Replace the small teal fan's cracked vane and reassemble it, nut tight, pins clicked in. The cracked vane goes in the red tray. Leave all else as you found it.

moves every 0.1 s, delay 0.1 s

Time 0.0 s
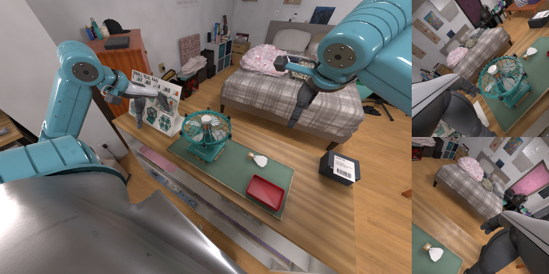C547 R563560329500600500561500579096t515488623i521606624m504606625e591533254 L453575343500600500438500421096t515512623i521394624m504394625e396579299 E539547

hold
E491500
E467499
E435498
E402498
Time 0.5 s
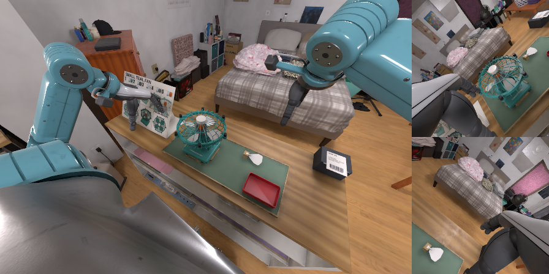C547 R556560333500600500555500583096t515488623i521606624m504606625e589533261 L445575340500600500444500417096t515512623i521394624m504394625e391579291 E534547

E379497
E368497
E373497
E392497
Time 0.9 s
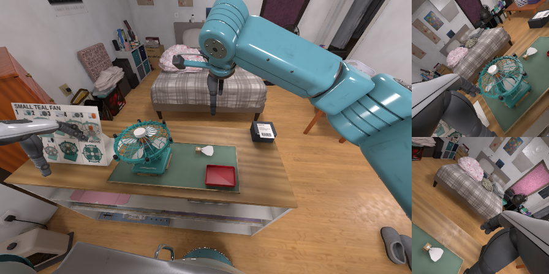C546 R497560347500600500507500600096t515488623i521606624m504606625e562534300 L398576298500600500493500400096t515512623i521394624m504394625e375579229 E505546

E424498
hold
hold
hold
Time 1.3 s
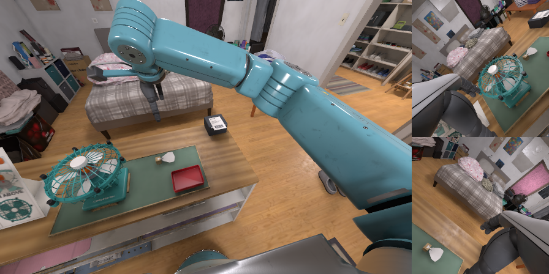C546 R460560341500600500475500597096t515488623i521606624m504606625e537534317 L381576262500600500525500403096t515512623i521394624m504394625e382580189 E486546

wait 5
Ri501500500
Ri502500500m501500500
Rm502500500
Rm502500500
hold
Ri501500500
hold
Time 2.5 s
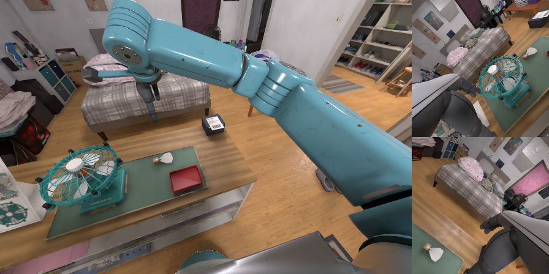C546 R459560340500600500474500597096t515488623i524605624m506606625e536534317 L381576261500600500526500403096t515512623i521394624m504394625e382580188 E486546

hold
B500502500
B500508501
B500516502
B500526503
B499535503
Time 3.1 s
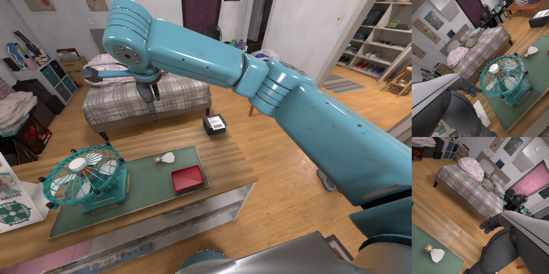C546 R459560340500600500474500597096t515488623i524605624m506606625e535534317 L381576261500600500526500403096t515512623i521394624m504394625e382580188 E486546

B499543504
B499550505
B500556505
B500561506
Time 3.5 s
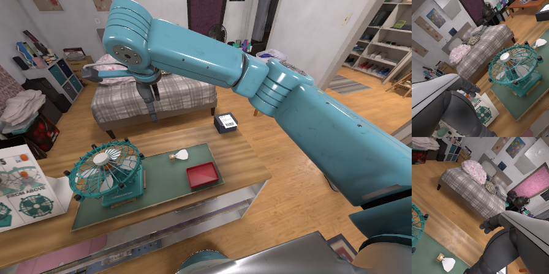C546 R459560340500600500474500597096t515488623i524605624m506606625e535534317 L381576261500600500526500403096t515512623i521394624m504394625e382580188 E486546

B499564506
B499566507
B499568507
B499568507
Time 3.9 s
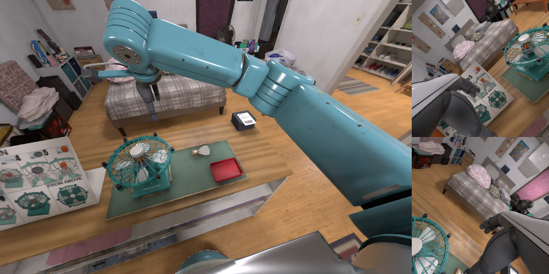C546 R459560340500600500474500597096t515488623i524605624m506606625e536534317 L381576261500600500526500403096t515512623i521394624m504394625e382580188 E486546

B499566506
B499563506
B499560506
B499555506
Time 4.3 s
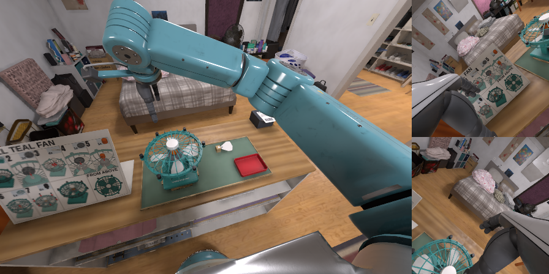C546 R459560340500600500474500597096t515488623i524605624m506606625e536534317 L381576261500600500526500403096t515512623i521394624m504394625e383580188 E486546

B499548505
B499541504
B500533503
B500525502
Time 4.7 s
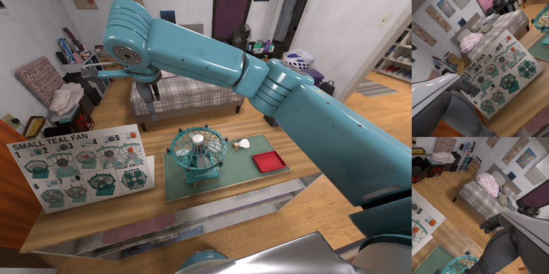C546 R459560340500600500474500597096t515488623i524605624m506606625e536534317 L381576261500600500526500403096t515512623i521394624m504394625e383580188 E486546

B500516501
hold
hold
hold
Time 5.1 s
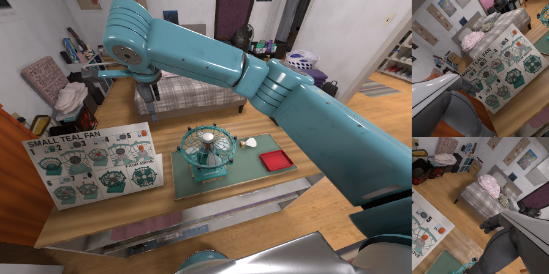C546 R459560340500600500474500597096t515488623i524605624m506606625e536534317 L381576261500600500526500403096t515512623i521394624m504394625e383580188 E486546

hold
hold
hold
hold
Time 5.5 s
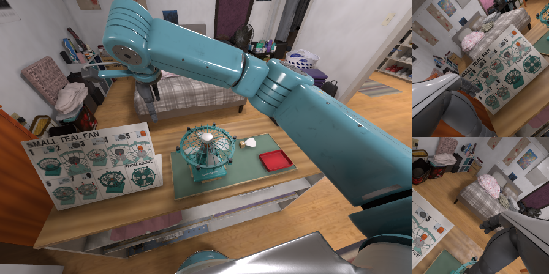C546 R459560340500600500474500597096t515488623i524605624m506606625e536534317 L381576261500600500526500403096t515512623i521394624m504394625e383580188 E486546

hold
R500499500 L500499500
Re499502501 Le496502503
R500499500e498505502 Le493504505
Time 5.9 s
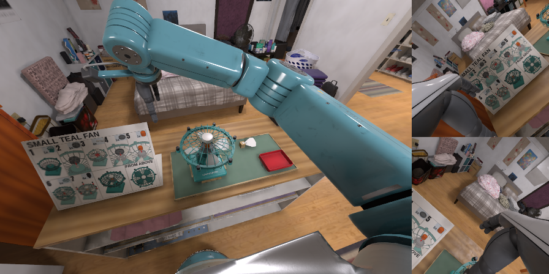C546 R459560340500600500474500597096t515488623i524605624m506606625e536534317 L381576261500600500526500403096t515512623i521394624m504394625e382579188 E486546

Re497507502 Le491505507
Re497507502 L499499500e490505508
Re497508503 Le490505509
Re496509503 Le490506509
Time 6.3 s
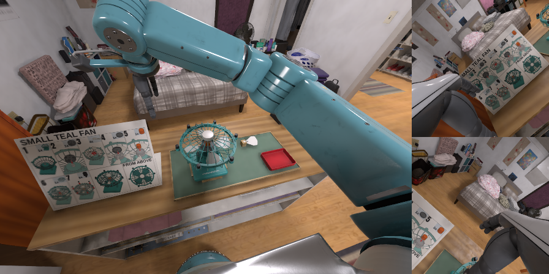C546 R459554338500600500474500597096t515488623i524605624m506606625e535531316 L382570259500600500526500403096t515512623i521394624m504394625e380576189 E486546

Re496509503 Le490505509
R500500500e496508503 L500500500e491504508
Re497507502 Le492504507
Re498505502 L500501500e494503505
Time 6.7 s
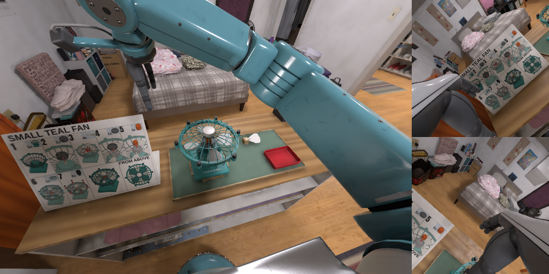C546 R460546335500600500474500597096t515488623i524605624m506606625e534526314 L382562256500600500526500403096t515512623i521394624m504394625e376570190 E486546

R500501500 Le497502503
hold
R500500500
hold
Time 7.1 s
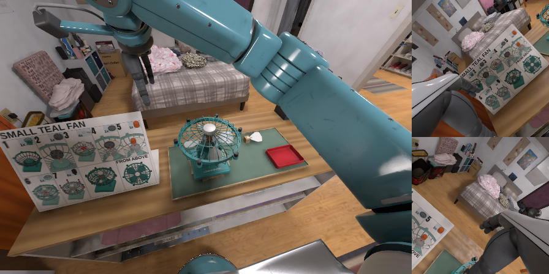C546 R460542334500600500474500597096t515488623i524605624m506606625e534524313 L383558254500600500526500403096t515512623i521394624m504394625e375567190 E486546

hold
R506507497500494500500t500502501i500494501m500497500e514504505
R513514491501486501500t500508501i500489501m500492500e528504509
R522523485501477501500t500512501i500486501m500488500e548509512
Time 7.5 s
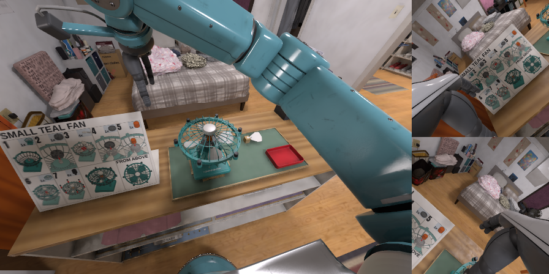C546 R461543333500600501471499596096t515488623i524604625m506606625e536524314 L383558254500600500526500403096t515512623i521394624m504394625e375567190 E486546

R529529480501470502500t500513501i500488500m500488500e557517511
R534536476500465502500i500489500m500488500e560534508
R535538474500462502500t500505499i500489500m500488500e561546503
R536538474501461502500t500503498i500488500m500488500e559545495
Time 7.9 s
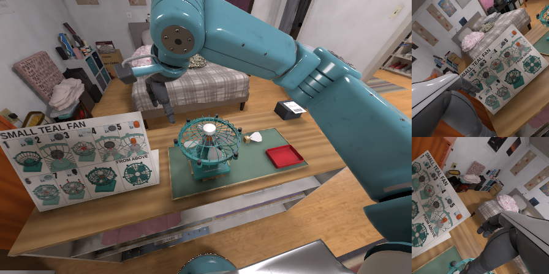C546 R472555326497600502436496576072t515503626i524588626m506592625e558532319 L383558255500600500526500403096t515512623i521394624m504394625e375567190 E486546

R536537475501461502500t500507499i500489500m500488500e557539488
R533532477501464502500t500510500i500488500m500488500e551530484
R529528479501469502500t500511500i500487500m500488500
R522520485500476501500t500511500i500494500m500488500
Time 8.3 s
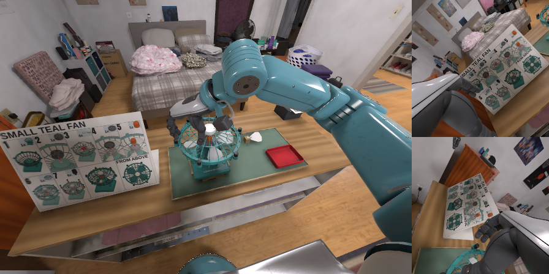C546 R487570315493600502405492532051t515509624i524573626m506577625e581548315 L383558255500600500526500403096t515512623i521394624m504394625e375567190 E486546

R515513490500483501500t500511500i500495500m500495500
R507506495500491500500t500511500m500495500
R502502498m500499500
Rt501512497i499492498m500491497
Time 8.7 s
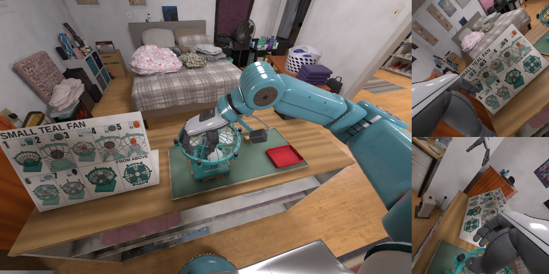C546 R494576310491600501401491506029t515522625i524565626m506567625e590553311 L383558255500600500526500403096t515512623i521394624m504394625e375567190 E486546

Rt500502500i500499500m500499500
Rt500506499i499497499m500497499
R501505500t499497501i500504500m500503501
R501514500t499500500i500503500
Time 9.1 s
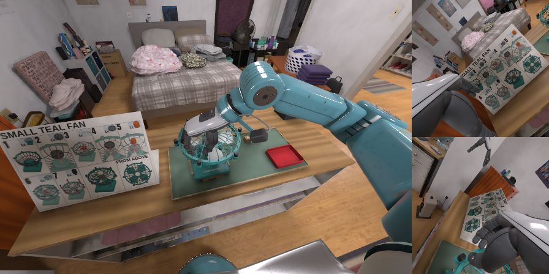C546 R494576310491600501401491506017t516530624i524562625m506562625e590553311 L383558255500600500526500403096t515512623i521394624m504394625e375567190 E486546

R501521501
R501524500
R500522500
R500518500
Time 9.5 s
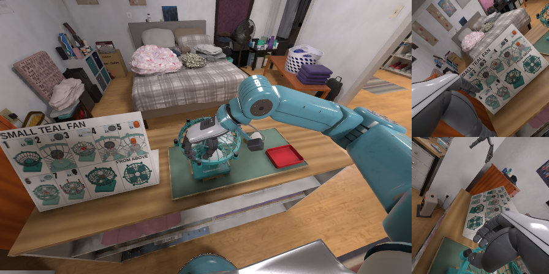C546 R494584311491600501401491506020t515529624i524564625m506564625e592557309 L383558255500600500526500403096t515512623i521394624m504394625e375567190 E486546

R500512500
hold
R500501500
hold
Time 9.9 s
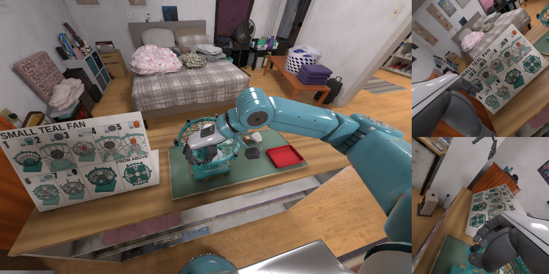C546 R494589311491600501401491506019t515530624i524564625m506564625e592560308 L383558255500600500526500403096t515512623i521394624m504394625e375567190 E486546

Rt501500501
Rt500501500i500498500m500498500
R500501500t500504500i500496500m500496500
R500502500t500504500
Ri500496500m500496500
Rt500503500i500496500m500496500
Rt500503500i500496500m500496500
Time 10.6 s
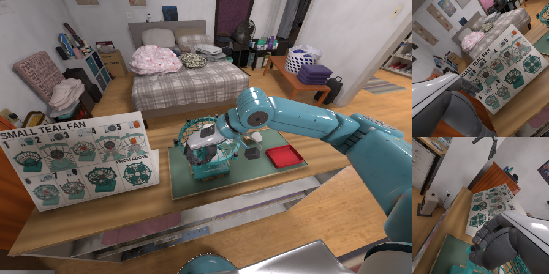C546 R494589311491600501401491506012t515533624i524561625m506560625e592560308 L383558255500600500526500403096t515512623i521394624m504394625e375567190 E486546

Rt500504500i500501500m500501500
Rt500504500i500501500
Rt500502499i500498499m500498499
Rt501506497i499493498m500494498
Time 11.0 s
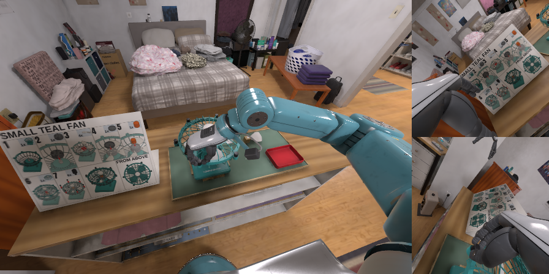C546 R494589311491600501401491506009t515536624i524560625m506559625e592560308 L383558255500600500526500403096t515512623i521394624m504394625e375567190 E486546

Rt501508497i499492498m500493498
Rt501509497
R500499500
R500496500
R500491500t501510497
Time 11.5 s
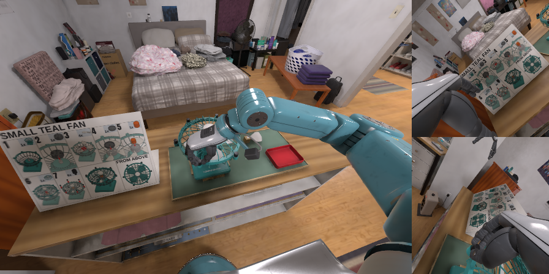C546 R494589311491600501401491506006t515536624i524557625m506557625e592560308 L383558255500600500526500403096t515512623i521394624m504394625e375567190 E486546

R500483500t501511497m500495498
R500477500t501512496i498494498m500494497
R501477504t501507498i499496499 L500500500
R502479510t501506498i499496499m499497499
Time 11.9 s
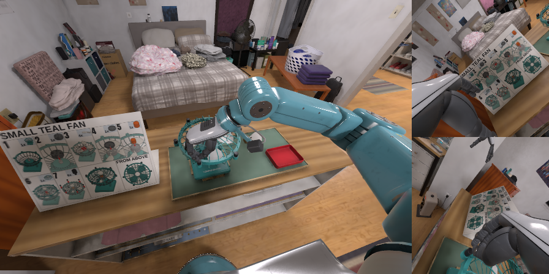C546 R494582311491600501401491506000t516544622i523553624m506553623e591557309 L383558255500600500526500403096t515512623i521394624m504394625e375567190 E486546

R504486519t499494503i501502501m500502502
R503494517t499497503i501498501m500499502
R502500508t500498502m500498502
Rt500503501i500496501
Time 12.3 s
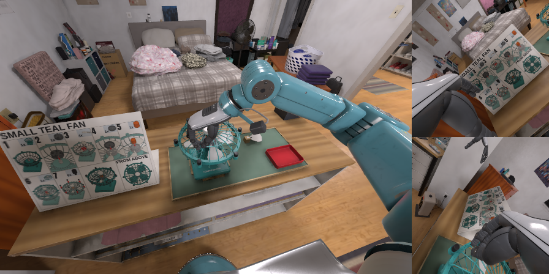C546 R495577317491600501401491506000t515540624i524553625m506553625e591554310 L383558255500600500526500403096t515512623i521394624m504394625e375567190 E486546

R500500500t501505498i499498499m500498499
R500495499t500502499i499501499m500501499
R499490497t500495499i501508500m500507499
R498491491t500489500i501511500m500511500
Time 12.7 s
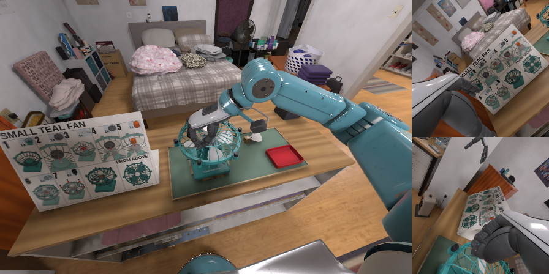C546 R495576317491600501401491506000t515542624i523552625m506552625e591554310 L383558255500600500526500403096t515512623i521394624m504394625e375567190 E486546

R497496485t500488500i500511500m500511500
R497506485
R498516489
R499524495
